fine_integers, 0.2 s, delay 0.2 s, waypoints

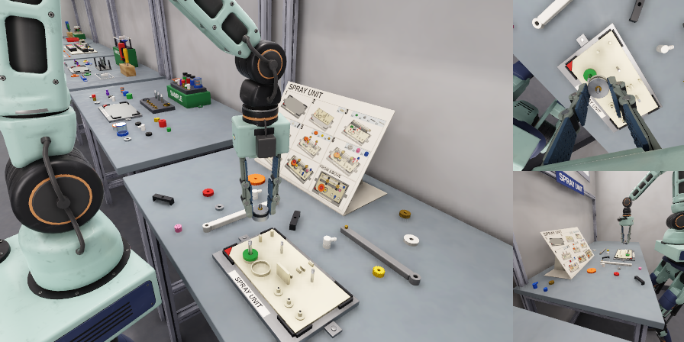R 340 -113 152, -1 0 -100, 81 -58 -1, 33. Base. Camera -78 -480 525, 66 59 -47, 66 -75 -1
34031,-11256,15199,-27862,-14373,39,3337,0,0,0

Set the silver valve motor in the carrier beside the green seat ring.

30810,-13636,9285,-27767,-14535,117,0,3,-1,0
